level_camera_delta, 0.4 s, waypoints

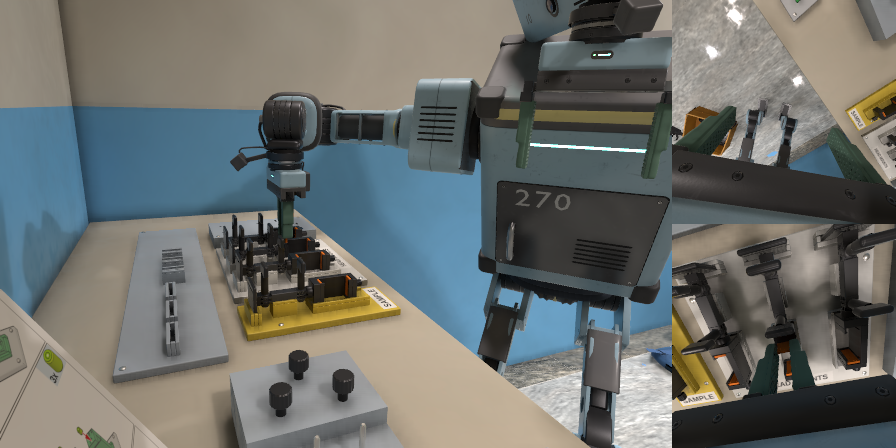R -93 232 786, 0 100 -1, -37 0 93, 15. L 271 51 463, 0 100 0, -87 0 49, 110. Base. Camera 300, 1 27 96, 100 -2 0

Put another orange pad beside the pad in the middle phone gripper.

R500510500500500500485 L500500500
